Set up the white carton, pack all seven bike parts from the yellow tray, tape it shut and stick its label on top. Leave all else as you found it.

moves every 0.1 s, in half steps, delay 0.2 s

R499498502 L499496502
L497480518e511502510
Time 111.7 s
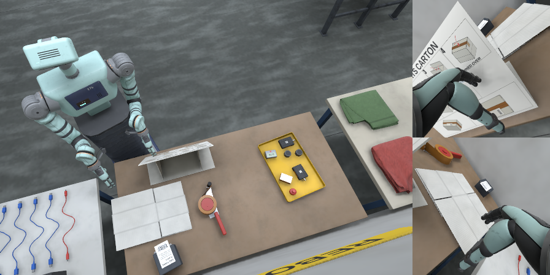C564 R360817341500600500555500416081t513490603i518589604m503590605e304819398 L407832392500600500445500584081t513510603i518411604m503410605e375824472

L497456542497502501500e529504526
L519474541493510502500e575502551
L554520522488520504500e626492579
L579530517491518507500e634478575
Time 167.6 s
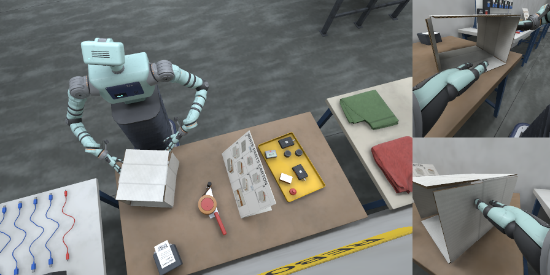C564 R368846374576562516528491404042t558573572i529623578m504632582e281835445 L437853415431569519521494598042t558427573i529377578m505368582e487819501

R518502496516522474500t499501500 L575488477510486529500
R518500496513522475500 L549490461510486529500
R517500495514522473500 L526490446512488530500
R515500493516522474500 L511490436512488530500
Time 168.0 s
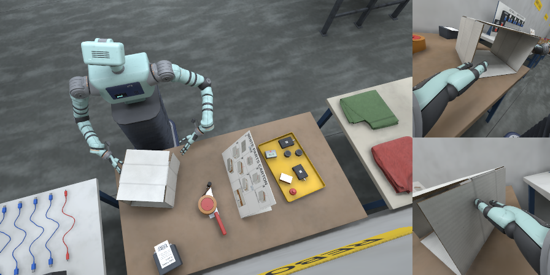C564 R373847372589544510511500401041t558574572i529623578m504632582e290840452 L456851411415550516513490599042t558427573i529377578m505368582e490818497

R514500490516520474500 L500492430510486529500
R514498490516520474500t500500501e543512522 L491492426509486527500
R514498490516522474500e532508516 L479492420508490520500
R514498492513520475500e524504511 L467492411504492512500
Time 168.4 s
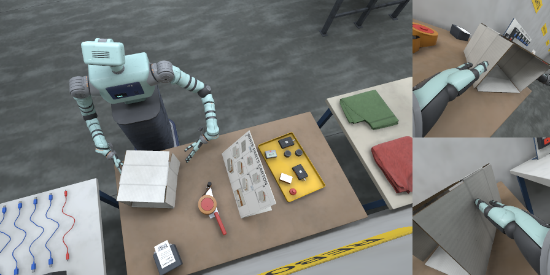C564 R377847370597524499496511401041t558574573i529623578m504632582e300843459 L458848396404527510506484599042t558427573i529377578m505368582e487822483

R508498496507512486500e514502507 L460492406503494510500
L457494409504494508500
L459494416504494508500
R497496501500500500500 L464494429504494508500
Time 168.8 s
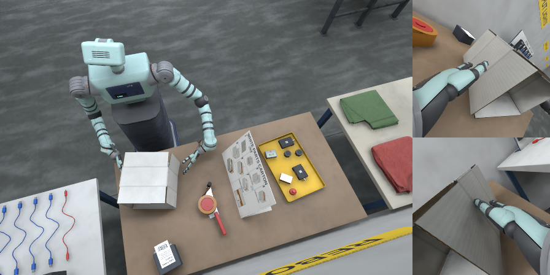C564 R379846368599511488486521403041t558574573i529623578m504632582e303843460 L452847375401515507504481598042t558427573i529377578m505368582e482824464

L479496460
Rt500500499 L492496488
hold
hold
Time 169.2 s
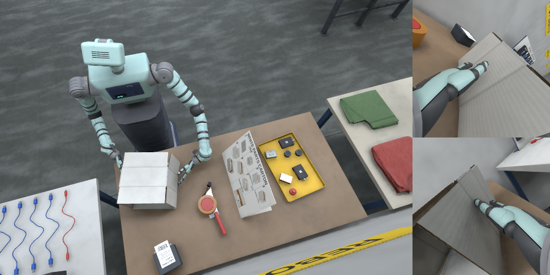C564 R379846368599511488486521403041t558574573i529623578m504632582e303843461 L446846363401511504502479598042t558427573i529377578m505368582e477824455

Rt501499500
hold
hold
R498498499 L498496499
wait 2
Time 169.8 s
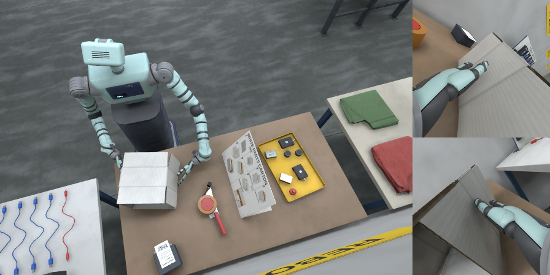C564 R379846368599511488486521403041t558574572i529623578m504632582e303843460 L446846363401511504501479598042t558427573i529377578m505368582e477824455

hold
R497496501t500499501 L497496503
R492496499 L491496501 B500503500
R486498497 L486498497 B499507500
R484498496 L484498496 B499509500
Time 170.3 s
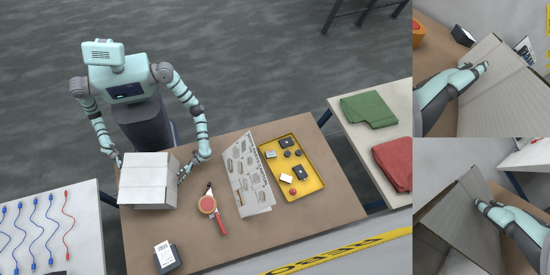C564 R378846368599511488486521403042t558573573i529623578m504632582e303843460 L445846362401511504501479598042t558427573i529377578m505368582e477824455

R482496497 L482498497 B499511500
R476496495 L476496495 B499513500
R474498495t500501500 L474496495 B499514500
R476498495 L476496495 B500513500
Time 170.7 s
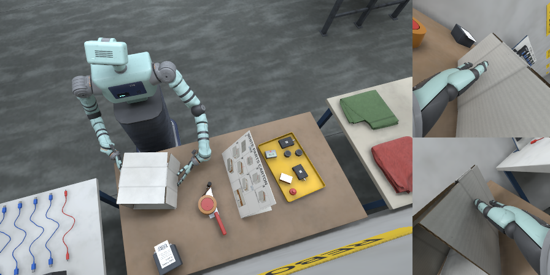C564 R379846368599511488486521403042t558573573i529623578m504632582e303842460 L445846362401511504501479598042t558427573i529377578m505368582e480825455

R480498497 L478498496 B500511500
R482498496 L481498495 B499509500
R486498497t498502499 L485496499 B499507500
R491496501 L491496501
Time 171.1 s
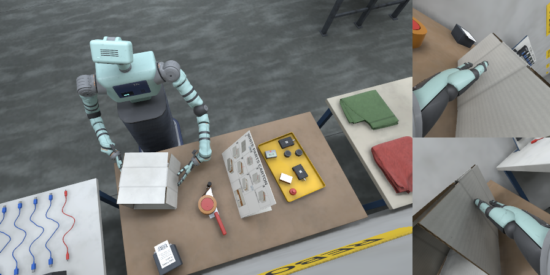C564 R379846368599511488486521403041t558574573i529623578m504632582e303841460 L446846362401511504501479598042t558427573i529377578m505368582e483826456

hold
Rt500499500
hold
Rt501498500
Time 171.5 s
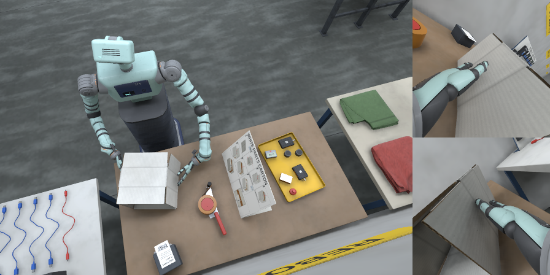C564 R379846368599511488486521403040t556575572i529623578m504632582e303840460 L446846362401511504501479598042t558427573i529377578m505368582e484826456

Rt502498501
hold
Rt501499500
Rt501499500
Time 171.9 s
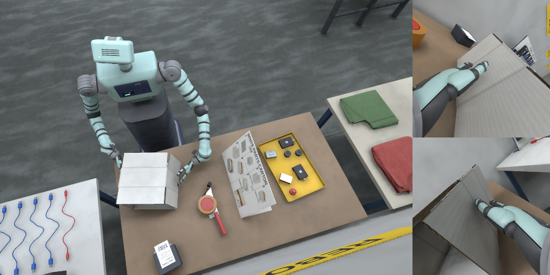C564 R379846368599511488486521403041t558574573i529623578m504632582e303841460 L446846362401511504501479598042t558427573i529377578m505368582e484826456

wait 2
Re513504505
Re535510515
Re550514521
Re554514520
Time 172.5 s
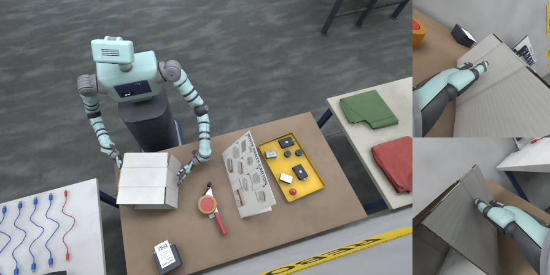C564 R379846368599511488486521403042t558573573i529623578m504632582e306842462 L446846362401511504501479598042t558427573i529377578m505368582e484826456

Rt500500501
hold
hold
R506498489499494487500e491498478 L488498504499496485500
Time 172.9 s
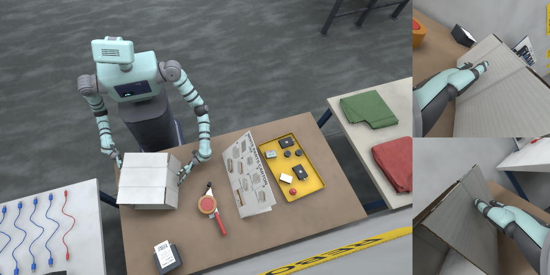C564 R379846368599511488486521403042t558573573i529623578m504632582e313843465 L446846362401511504501479598042t558427573i529377578m505368582e484826456

R514500480497490473500t499501500 L477500504498490471500
R513500475498490470500 L473502503498490471500
R513500477499492474500t500500499 L473502503498492476500
R516496487499496485500t501500500 L478500502499494485500
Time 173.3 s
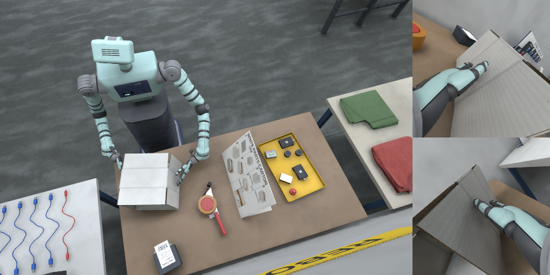C564 R381846365600498493494521402042t558573573i529623578m504632582e311843458 L443847362403525499494480598042t558427573i529377578m505368582e487825459

R518494498501498498500 L482500504499500497500
R520494503501498509500t498499502 L490498503499502508500t499501502i500501501
R520494503500498517500t497498504 L499496504501504515500t499501503m500502503
R522496504501496522500t496498505 L504494501502504518500m500503504
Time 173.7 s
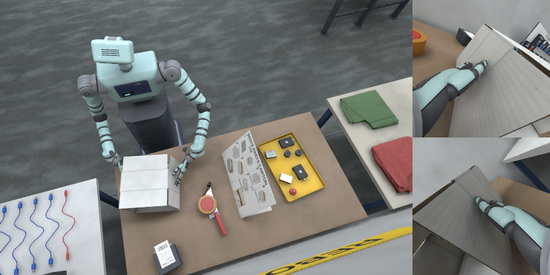C564 R383846362599488495498522402040t561575569i529623578m504632582e314843456 L440848362406533495488481598041t558425570i529376577m505366579e488825460

R523498502500496523500t496497506 L506496502501504520500t500503504i500502503m500504505
R523498502500496523500t496497507 L506496502501504520500m500504505
R520496503501496522500t495497507 L506494502500506517500t500504505m500504505
R514486503 L499484502500506511500t500505505i500502503m500504505
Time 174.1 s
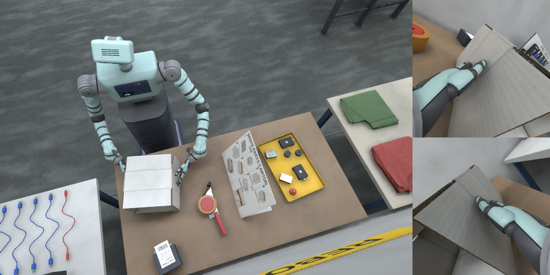C564 R387846362600503495494521402040t560575569i529623578m504632582e311842453 L443847362402517494490480597040t557424570i529376577m505367580e485828461

R508470503502496505500t495497507 L492468504503504503500t501505506m500504505
R505446504516492504500t496497507 L485446512516502497500t501506506i501502503
R500428506528490504500t497496507 L482428521530500498500t501506506m501503504
R498422506535490504500m501499501 L478422524536498501500t502507506
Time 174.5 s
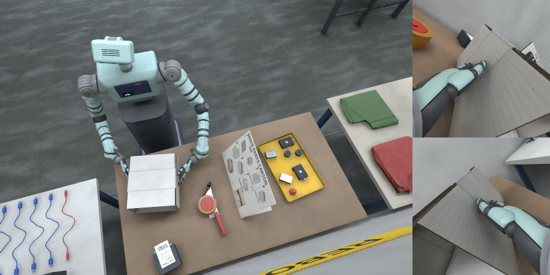C564 R388842362599510496494524403039t555577570i529623578m504632581e313843452 L444842362401510493491476597038t557424571i528377579m504369582e488825462

R499424504537488503500t501493507 L477424521536498501500t502507506i501501501m501502503
R499428502537486503500 L479430518536498501500t502507507
R500432500537486505500t504491507m501499502 L479434516536498501500t502508507i501500500m501501502
R501438498537486505500t506490507 L479438516535498502500
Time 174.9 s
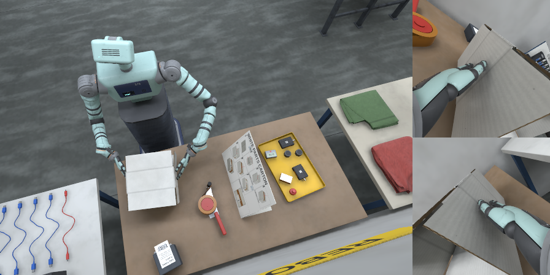C564 R386826363599510504498549413037t551578571i529623578m504633581e308839440 L442827367401511490486451586038t557425571i529378580m505369584e503810462

R501444498537486505500t507490507e474452414 L480444514537498503500t503508506i501499499m500500501
R501450496537486505500t507490507m501498502 L478450513537500503500t502508507
R502454494537486505500t507490507 L479454511537500505500t502508507i500499499m500500499
R504460495536486507500m500498502 L479458509537498505500t502509508
